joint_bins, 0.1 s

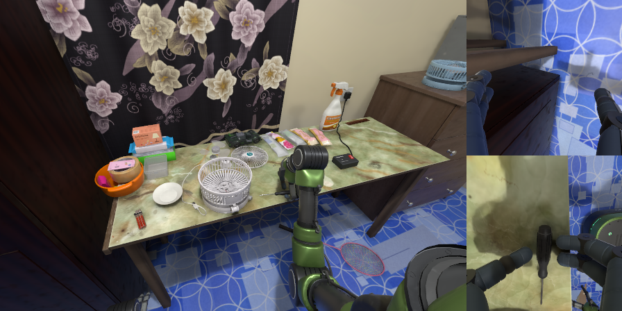R joints 20 25 119 12 -105 169, 550 -369 726, 0 0 -100, -100 3 0, 27, tips 0 -22 129, 12 22 131, -12 22 131. L joints -1 -15 105 0 -100 -1, 413 216 384, 50 -1 -87, -86 2 -50, 126, tips 0 75 145, 12 -74 147, -12 -74 147. Torso joints 279. Camera 115 -26 1299, 76 -23 -61, -29 -96 0

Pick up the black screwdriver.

128 128 128 128 128 128 55 128 128 128 128 128 128 128 128 128 128 128 128 128 128 128 255 128 128 128 128 128 128 128 128 128 128
